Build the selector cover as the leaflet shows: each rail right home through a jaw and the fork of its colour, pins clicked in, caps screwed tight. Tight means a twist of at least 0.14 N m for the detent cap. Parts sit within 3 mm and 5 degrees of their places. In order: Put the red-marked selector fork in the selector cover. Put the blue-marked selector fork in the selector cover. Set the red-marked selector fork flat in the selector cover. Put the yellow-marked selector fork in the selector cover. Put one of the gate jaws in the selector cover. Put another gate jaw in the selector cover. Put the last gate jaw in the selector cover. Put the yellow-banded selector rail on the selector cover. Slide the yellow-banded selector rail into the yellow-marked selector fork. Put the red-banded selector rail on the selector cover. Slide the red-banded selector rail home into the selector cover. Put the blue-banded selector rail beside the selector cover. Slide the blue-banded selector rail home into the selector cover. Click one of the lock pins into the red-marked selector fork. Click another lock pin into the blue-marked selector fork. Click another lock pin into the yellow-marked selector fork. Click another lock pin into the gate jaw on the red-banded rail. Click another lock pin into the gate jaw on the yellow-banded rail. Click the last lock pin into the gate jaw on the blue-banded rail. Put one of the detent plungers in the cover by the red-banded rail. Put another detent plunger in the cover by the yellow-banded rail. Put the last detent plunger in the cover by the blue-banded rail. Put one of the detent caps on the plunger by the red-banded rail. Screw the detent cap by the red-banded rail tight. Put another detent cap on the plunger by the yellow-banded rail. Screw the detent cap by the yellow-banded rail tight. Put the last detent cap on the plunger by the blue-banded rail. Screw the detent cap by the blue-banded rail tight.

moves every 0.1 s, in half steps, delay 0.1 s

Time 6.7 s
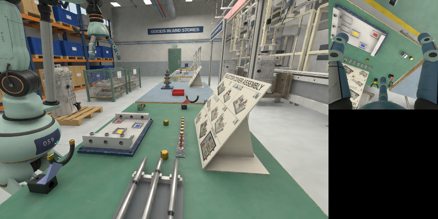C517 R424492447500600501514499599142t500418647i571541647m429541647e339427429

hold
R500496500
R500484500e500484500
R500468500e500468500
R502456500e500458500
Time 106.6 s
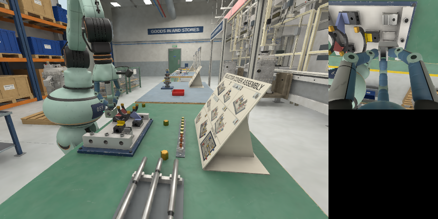C517 R449542393501600510439508421017t500482646i516509646m490506644e415418438

R500572502
R500552500
R500534500
R498516500
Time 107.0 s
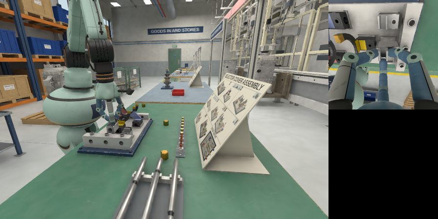C517 R449554393501600509439508421017t500482646i516509646m490506644e419424432

R498504500
hold
Rt500511495m503497498
hold
R500502502502504500500
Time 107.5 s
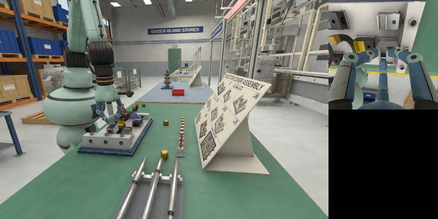C517 R449555393501600509439507421017t500482646i516509646m490506644e419424432

R500506504504506502500
R500508502
R500508500502502500500
R500508500
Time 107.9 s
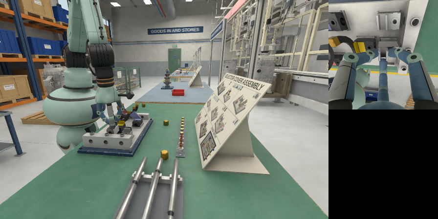C517 R449556394500599511436509423017t500482646i516509646m490506644e420425431

R500510500
R500510500
R500508500i490488493m502497499
R500508500
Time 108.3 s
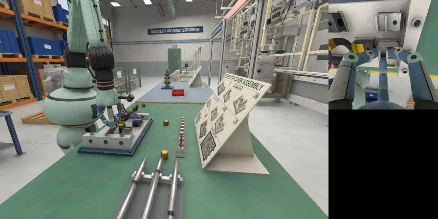C517 R449559394500599511436509423017t500482646i516509646m489506644e421427429

R500508500
R500506500
R500504500
R498502498
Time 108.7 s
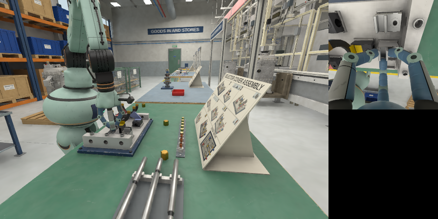C517 R449560394500599511436509423017t500482646i516509646m489506644e421428429

R498502496498500500500
R500502500494500500500
R502502504490500500500
R502504506488500502500
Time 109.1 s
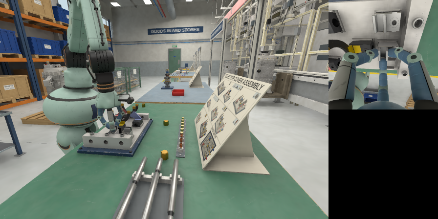C517 R449561394500600508436506423017t500482646i516509646m489506644e422427430

R502502504490500502500
R502502502494500502500
hold
hold
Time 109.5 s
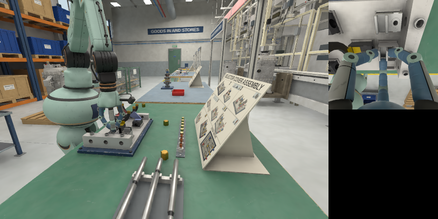C517 R449561394499600502436501423017t500482646i516509646m489506644e422427431

hold
Rt500505498i495494497m501499500
Rt500501500i499500500m501500500
Rt500498500i502501500m498501500
Rt500496500i504502500m496502500
hold
R500502500i501500500
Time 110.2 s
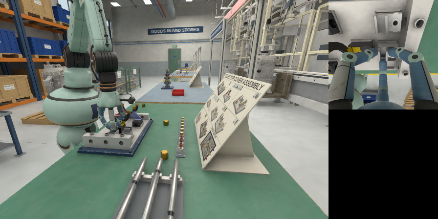C517 R449561394499600502436501423025t500477646i519511646m486508644e422427431

hold
Ri501500500m497502501
R500488500i501501500m495503501
R500468500m495503502
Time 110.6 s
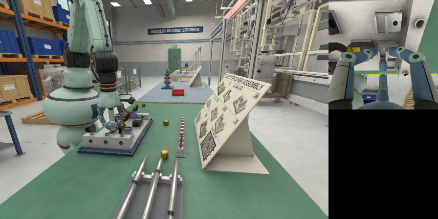C517 R449561394499600502436501423028t500477646i520511646m483509645e422426432

R504444504t500499500
R510420508i501501501
R529414525500496498500m499501500
R556428552500494494500
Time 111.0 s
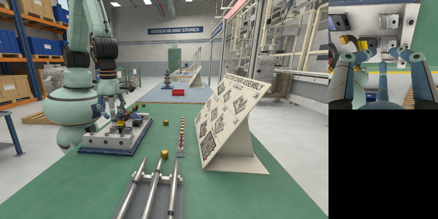C517 R452545396500600502437502422032t500476646i521512647m480511646e417418440

R579458577500492494500
R593490587500490494500
R599510591500488492500
R597518589498490490500
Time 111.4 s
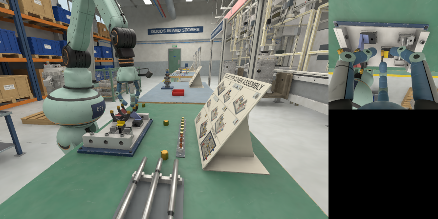C517 R471541415504600502443504418032t500476646i521512647m479512646e422415451

R597518591498490490500
R597518591500490490500
R601518593500488490500
R599518593498488490500
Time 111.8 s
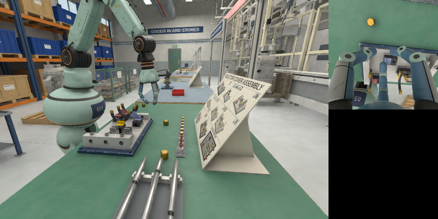C517 R492545434510599501450506414032t500476646i521512647m479512646e431419458

R599518593498488490500
R599518591498490490500
R599520593498490490500
R599520593498490490500
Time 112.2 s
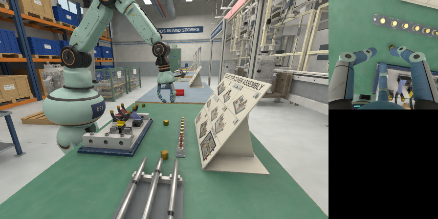C517 R513548455516599500457507410032t500476646i521512647m479512646e442426467

R599518591498490490500
R599520593498488490500
R599520591498488490500
R599518591496490490500
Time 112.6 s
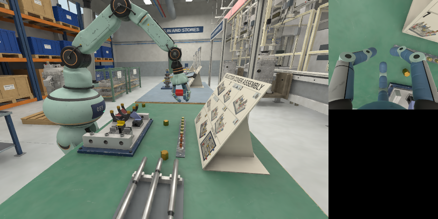C517 R534552475522598500465508406032t500476646i521512647m479512646e452437477

R597518589496490492500
R597520591496490490500
R591520585498490490500
R580516573498492492500
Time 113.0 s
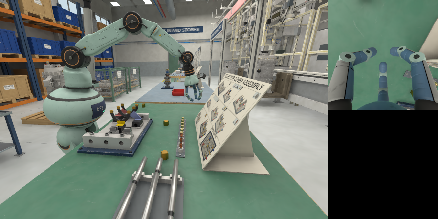C517 R554555494527596499473507404032t500476646i521512647m479512646e461454487

R566512560498492492500
R556512550498494494500
R543508537498496494500
R531508527
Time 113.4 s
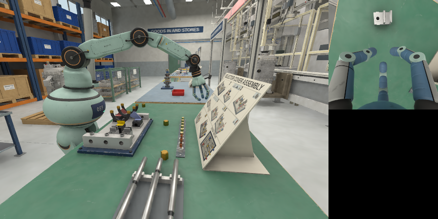C517 R566557506531595499477506403032t500476646i521512647m479512646e466469493

R519504517500498496500
R508502506500498498500
hold
hold
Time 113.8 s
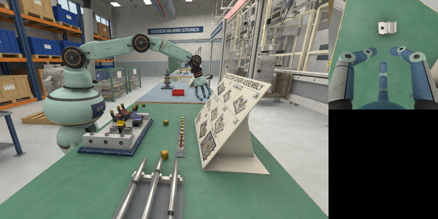C517 R569558508532595499478506403032t500476646i521512647m479512646e467474494

hold
hold
hold
R500500498
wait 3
B505500500
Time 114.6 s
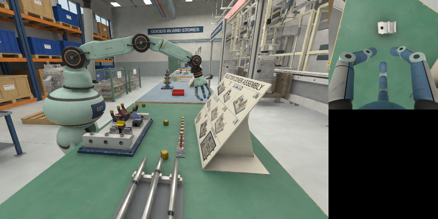C517 R569558508532595499478506403032t500476646i521512647m479512646e467473494

B517500500
B530500500
B538500500
B534499500
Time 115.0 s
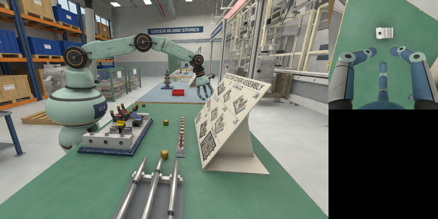C517 R577557507532595499478506403032t500476646i521512647m479512646e478473492

B520499501
hold
hold
hold
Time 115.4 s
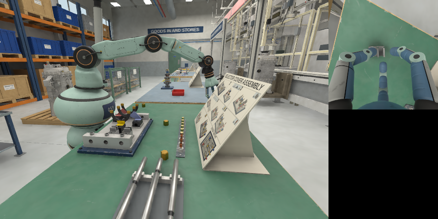C517 R585558506532595499478506403032t500476646i521512647m479512646e483473492

hold
hold
hold
hold
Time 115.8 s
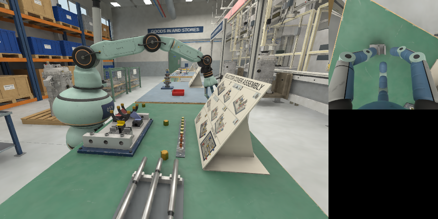C517 R585558506532595499478506403032t500476646i521512647m479512646e483473492

R500516500500498500500t500495500i504502500m496503500
R500532500500496498500
R500540500
R498536500
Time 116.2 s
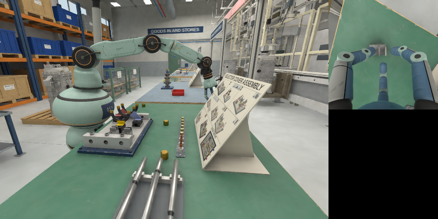C517 R584562506533594499480506402040t500472647i524514647m476514646e483476492

R498530500
R498522500
R500510500
hold
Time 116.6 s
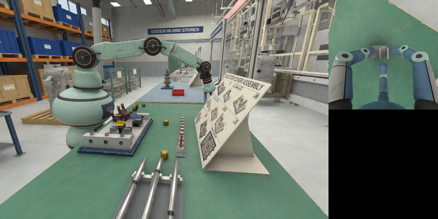C517 R584568506533594499480506402042t500471646i525514647m475515646e484479492

hold
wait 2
R502502498t500512500i489494499m510494500
R504502498
Rt500501500i489494500m510494500
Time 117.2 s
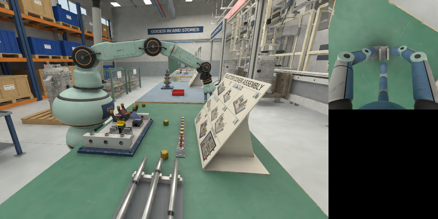C517 R585568505533594500480507402027t500479647i519511647m482511647e484479492

Rt500501499i498499499m501499499
Rt500505497i495496496m503498497
Ri494496495m505497496
Rt500503499i497498498m501499499
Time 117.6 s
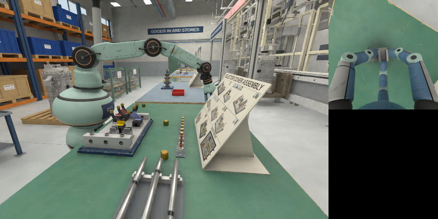C517 R585568505533594500480507402021t500480646i516510646m486509645e484480492

Rt500503499i497497498m502499499
Rt500504498i495496497m503498498
Rt500505498i495495497m504498498
Rt500507498i493494497m505497498
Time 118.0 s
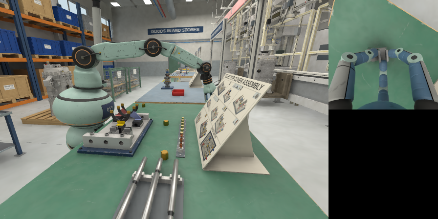C517 R585568505533594500480507402021t500480646i515510645m485509645e484480492

hold
hold
hold
R500498500
R500492500
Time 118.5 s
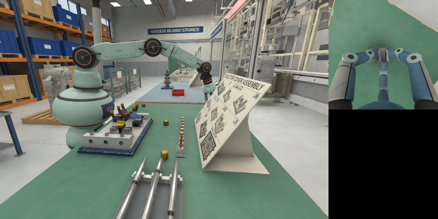C517 R585568505533594500480507402020t500481646i515510646m486509645e484480492

R496480500
R486468498i493493496m506497497
R460464495500498500500t500508496i493492495m505497497
R434470490t500509496i491491494m505497497
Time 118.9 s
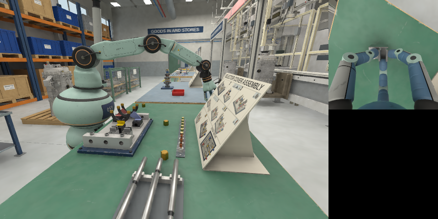C517 R581563505533594500481506402017t500481646i514510646m489507643e482469491

R420478487
R420488487500498500500t500509496i491490494m505498498
R430498490i492490494
R446508492m505499498
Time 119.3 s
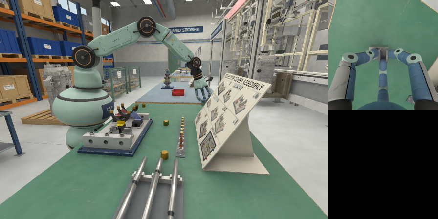C517 R565561502534594500482507402017t500481646i514510645m489506643e475450489

R466516495
R484518497
R494512498
Ri492489494
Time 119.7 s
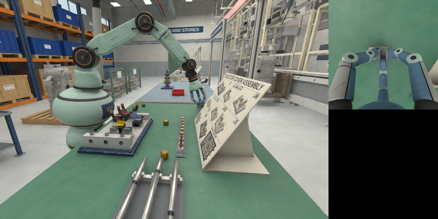C517 R560564501533594500482506402017t500481646i514510645m489506643e474449489

hold
hold
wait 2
R498504500
R498508500
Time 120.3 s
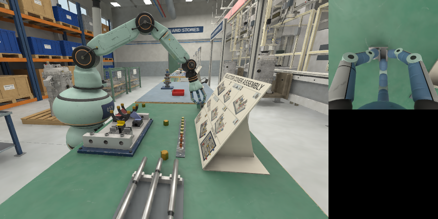C517 R560564501533594500482506402016t500481646i514510645m489506643e474449489

R500508500t500510495i492488494m504500498
R500506500
R500508500
R500510500
